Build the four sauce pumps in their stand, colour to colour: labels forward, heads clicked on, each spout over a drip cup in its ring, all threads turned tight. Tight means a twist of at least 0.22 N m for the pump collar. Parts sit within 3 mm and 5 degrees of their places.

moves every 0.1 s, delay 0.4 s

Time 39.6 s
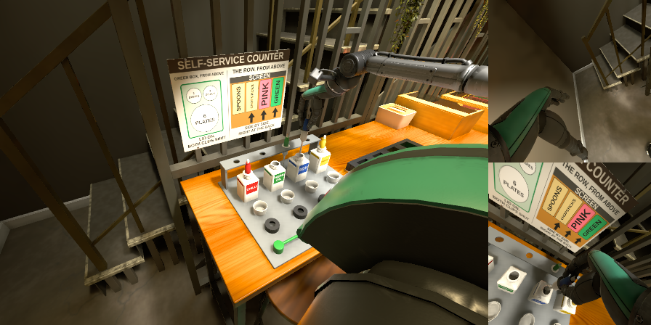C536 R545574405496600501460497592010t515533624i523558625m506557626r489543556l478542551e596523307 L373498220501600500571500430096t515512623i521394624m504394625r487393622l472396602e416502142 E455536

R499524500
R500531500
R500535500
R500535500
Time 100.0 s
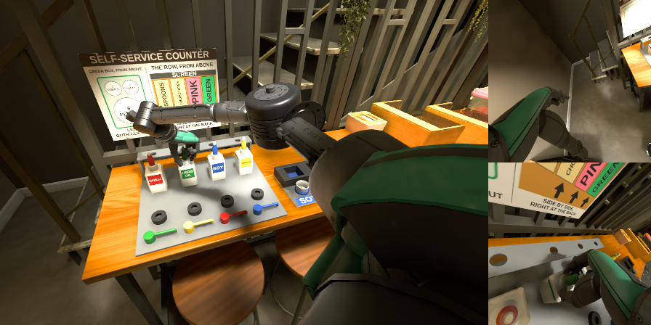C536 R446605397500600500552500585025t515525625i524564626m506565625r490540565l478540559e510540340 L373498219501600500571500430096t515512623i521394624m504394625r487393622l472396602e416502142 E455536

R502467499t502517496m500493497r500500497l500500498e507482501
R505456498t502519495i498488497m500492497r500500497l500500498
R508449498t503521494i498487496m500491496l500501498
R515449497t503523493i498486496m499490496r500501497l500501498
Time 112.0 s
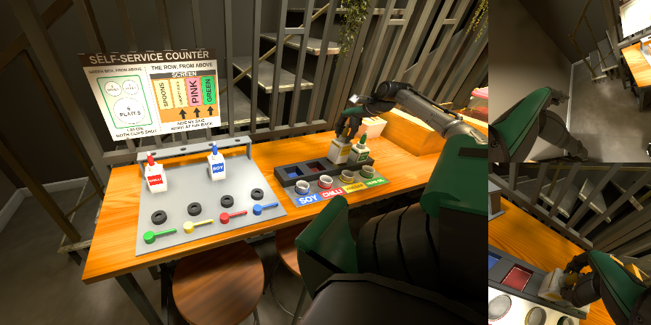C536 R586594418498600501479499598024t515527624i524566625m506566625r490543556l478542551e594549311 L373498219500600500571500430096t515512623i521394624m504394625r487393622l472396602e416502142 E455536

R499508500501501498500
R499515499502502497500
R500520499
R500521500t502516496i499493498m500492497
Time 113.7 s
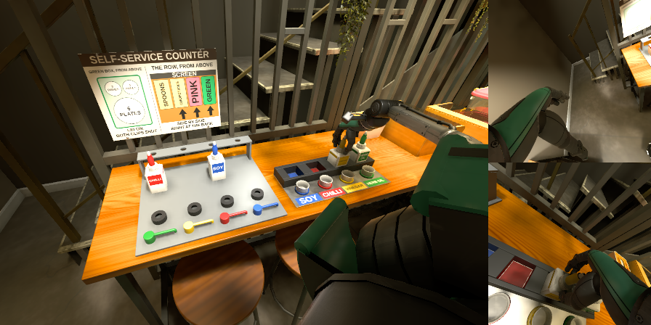C536 R587605418501600502480498598039t515520625i524574625m506574625r490540560l478541553e594550310 L373498219501600500571500430096t515512623i521394624m504394625r487393622l472396602e416502142 E455536

R449489496499499500500r500500502l501500501e498498503
R445493495r500500502l500500501e496498507
R444496495r500500502e494496510
R444497495
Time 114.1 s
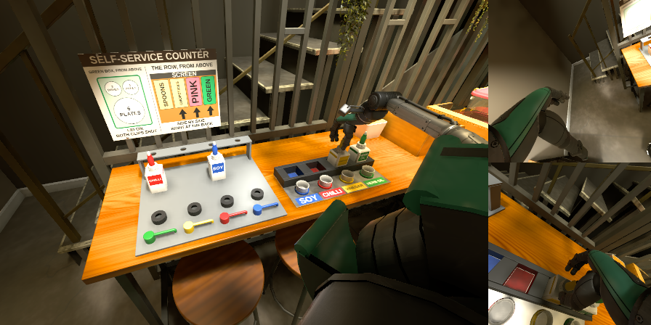C536 R580598418501600503480497598043t515518625i524576625m506576625r490540563l478540558e595549309 L373498219500600500571500430096t515512623i521394624m504394625r487393622l472396602e416502142 E455536

R444497495
R444499495
R444499495
R444499496500499501500
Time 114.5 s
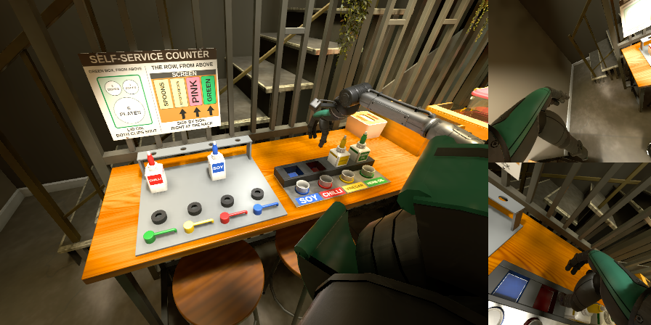C536 R558595415501600502480498598045t515516624i524577625m506577625r490540566l478539560e594547312 L373498219501600500571500430096t515512623i521394624m504394625r487393622l472396602e417502142 E455536

R444500496
R445500495
R445499494
R445499494
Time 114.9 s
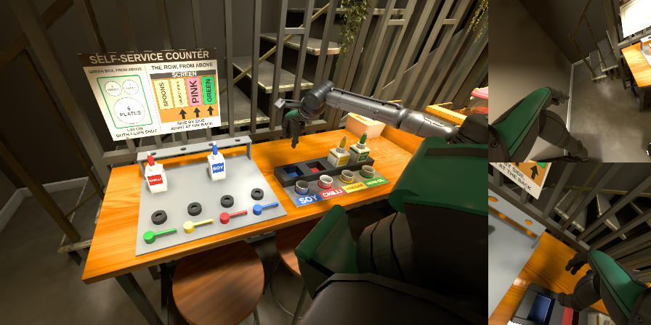C536 R530594413501600502479499598045t515516624i524577625m506577625r490540566l478539560e586542322 L373498219500600500571500430096t515512623i521394624m504394625r487393622l472396602e416502142 E455536

R444499494
R444499493e464486520
R445499492500499500500e463485517
R445499491
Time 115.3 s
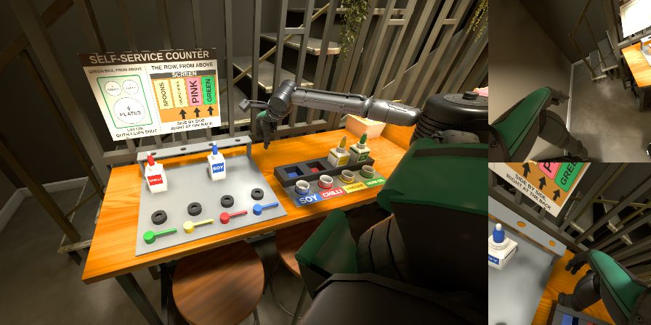C536 R509594411500600501479499598045t515516624i524577625m506577625r490540566l478539560e578538329 L373498219500600500571500430096t515512623i521394624m504394625r487393622l472396602e416502142 E455536

R446501490
R445498489
R446499488500499501500
R446499486e457493505
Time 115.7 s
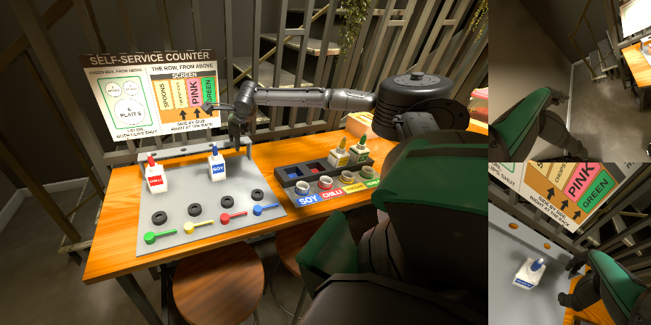C536 R482594407500600501478499598045t515516624i524577625m506577625r490540566l478539560e558532339 L373499220500600500571500430096t515512623i521394624m504394625r487393622l472396602e416503142 E455536

R447499484e453493503
R447499482
R448501480
R449501481
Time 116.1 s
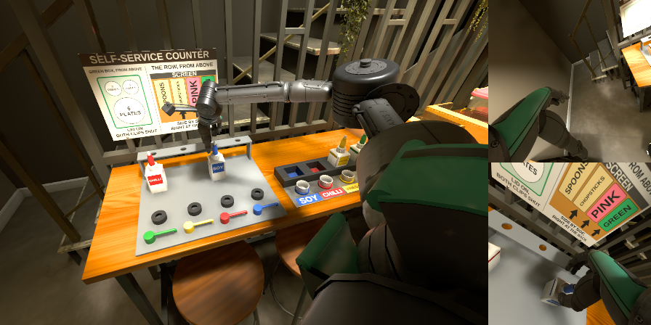C536 R459594402500600501477499597045t515516624i524577625m506577625r490540566l478539560e540530343 L373498219500600500571500430096t515512623i521394624m504394625r487393622l472396602e416502142 E455536

R452502482
R462505485e464504491
R475507490e475504493
R487505495e487501495
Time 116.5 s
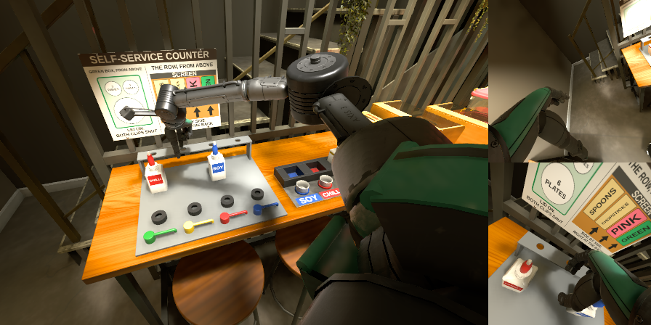C536 R439594395500600501477499597045t515516624i524577625m506577625r490540566l478539560e525529343 L373498219500600500571500430096t515512623i521394624m504394625r487393622l472396602e416502142 E455536

R496502498e496502499
R500500500e500501500
hold
hold
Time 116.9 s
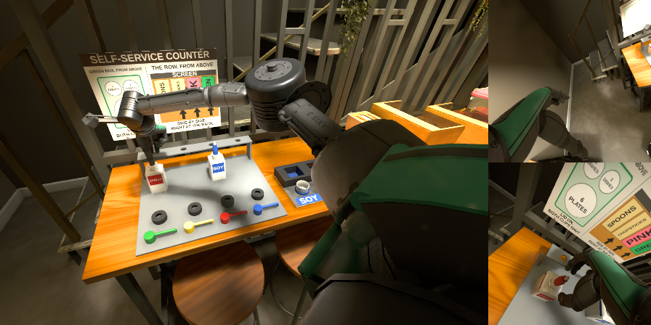C536 R422596388500600501477499597045t515516624i524577625m506577625r490540566l478539560e508531339 L373498219501600500571500430096t515512623i521394624m504394625r487393622l472396602e417502142 E455536

R500504500499499500500
R500509500
R500513501
R500513501500500501500t500501500m500499500
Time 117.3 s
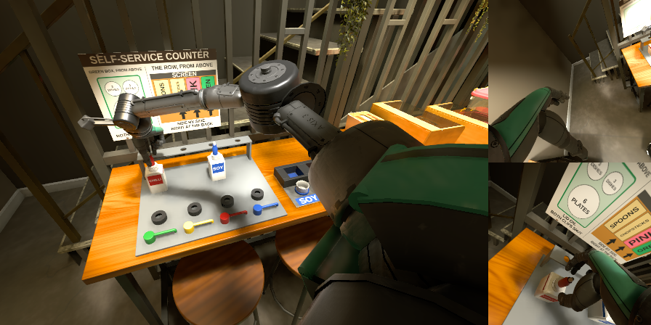C536 R421596388499600501477499597045t515516624i524577625m506577625r490540566l478539560e508531339 L373498219500600500571500430096t515512623i521394624m504394625r487393622l472396602e416502142 E455536

R501512500t500505500i500495500m500495500
R501510499
R500506500t500505500i500495500m500495500
Rt500505500i500496500m500495500
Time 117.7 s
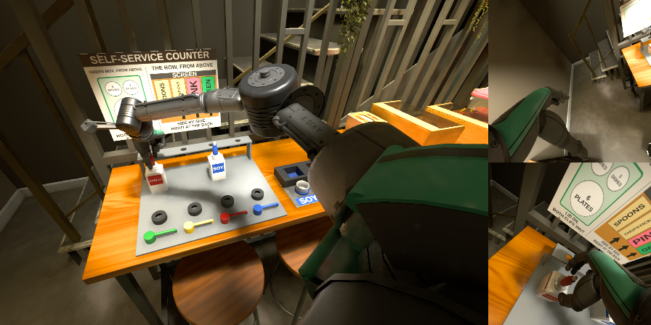C536 R421600388500600500476500597045t515516624i524577625m506577625r490540566l478539560e508533339 L373498219501600500571500430096t515512623i521394624m504394625r487393622l472396602e416502142 E455536

Rt500504500i500496500m500495500
Rt500505500i500496500m500495500
Rt500505500i500496500m500495500
Rt500500499i500496500m500499500
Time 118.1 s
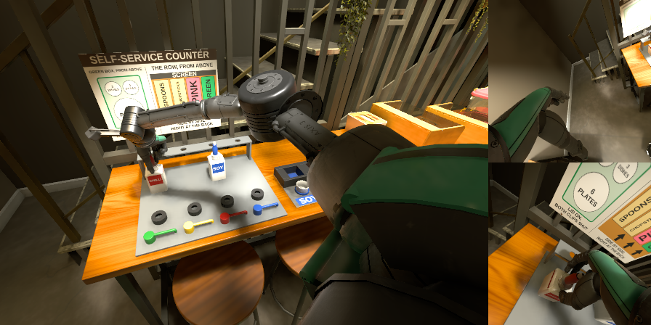C536 R421604388499600500476500597036t515521625i524572625m506572625r490540566l478539560e507535339 L373498219501600500571500430096t515512623i521394624m504394625r487393622l472396602e416502142 E455536

Rt500502499i499500500m500498499
Rt501511497i499497499m500495498r500500499l501500499
Rt502520495i499494498m500492497r500500497l501500497
R501497500t502523493i499490497m500489496
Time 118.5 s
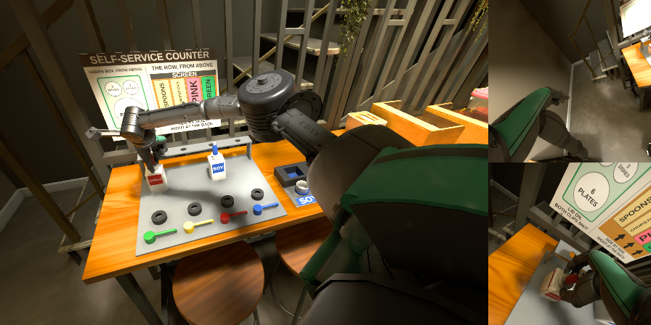C536 R421604388499600500476500597027t515525625i524567625m506567626r490540566l478539560e507535339 L373498219501600500571500430096t515512623i521394624m504394625r487393622l472396602e416502142 E455536

R501493499t501521494r500500497l501500497
R508488499r500500497l501500498
R519484498r500500497l500500498
R534483496r500500497l500500498e537485509
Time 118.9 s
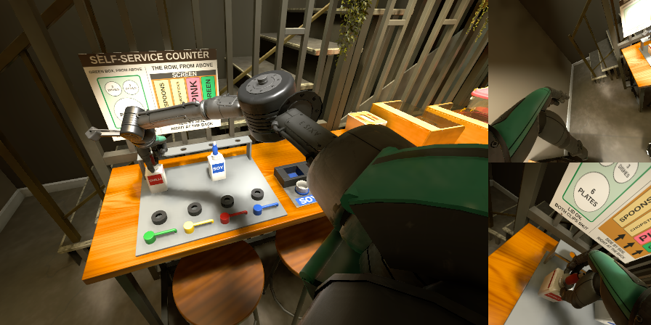C536 R421604388499600500476500597024t516527624i524567625m506566625r490540564l479539558e507535339 L373498219501600500571500430096t515512623i521394624m504394625r487393622l472396602e416502142 E455536

R546485494499500500500e548486509
R552489494t502520494r500501497l500501498e554490506
R554493494e555493502
R555496493
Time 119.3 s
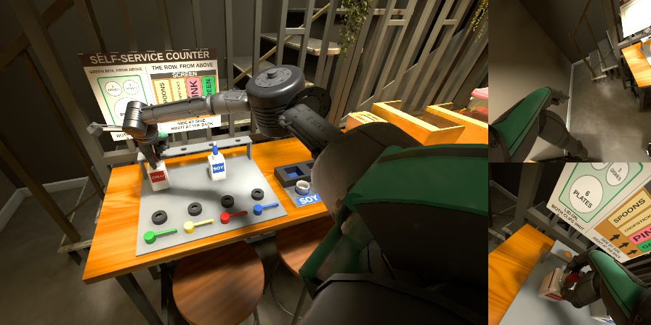C536 R425600388499600500476500597024t515527624i524566625m506566625r490540561l479540555e513533340 L373498219501600500571500430096t515512623i521394624m504394625r487393622l472396602e417502142 E455536

R554496493r499501498l500501498
R554498494
R555498496
R555498498t503520494r500502499
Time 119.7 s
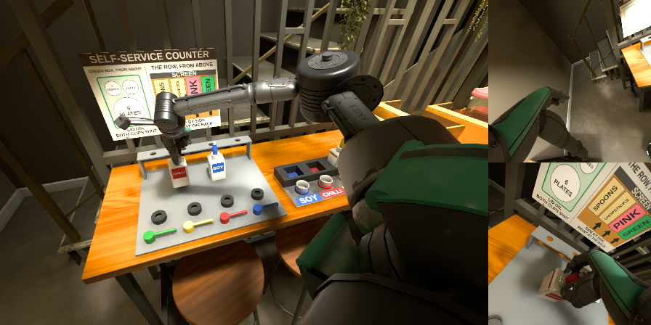C536 R446595385498600500476500597024t515527624i524566625m506566625r490541558l479540553e534528343 L373498219501600500571500430096t515512623i521394624m504394625r487393622l472396602e416502142 E455536

R555498500
R554497503
R554498505
R553498507500501500500
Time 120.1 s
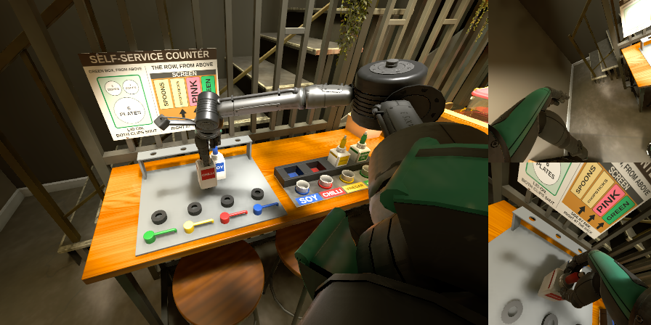C536 R469594383498600500476500597024t515527624i524566625m506566625r490541556l478541551e558531339 L373498219501600500571500430096t515512623i521394624m504394625r487393622l472396602e417502142 E455536

R553498509
R553498512e528519469
R552498514e522517472
R550498517e516516476
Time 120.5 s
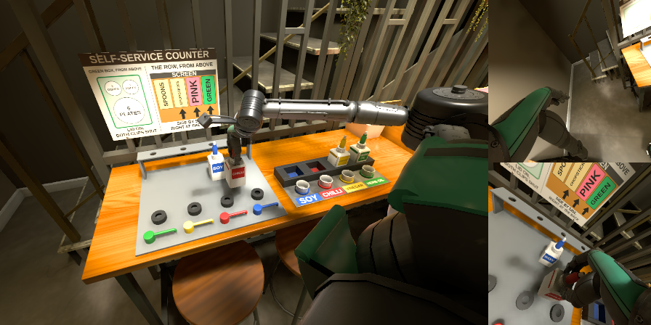C536 R492593384498600500476500597024t516527624i524566625m506566625r490543556l478541551e579538328 L373498219501600500571500430096t515512623i521394624m504394625r487393622l472396602e416502142 E455536

R551498519
R550497521
R550498521
R549499521e504505492
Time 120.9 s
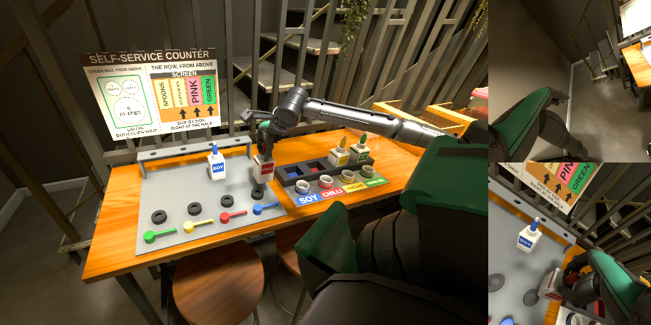C536 R518592390498600500477500597024t516527624i524566625m506566625r490543556l478541551e593548313 L373498219501600500571500430096t515512623i521394624m504394625r487393622l472396602e416502142 E455536

R549499522e502505495
R547500522e500504499
R544500520
R536503516
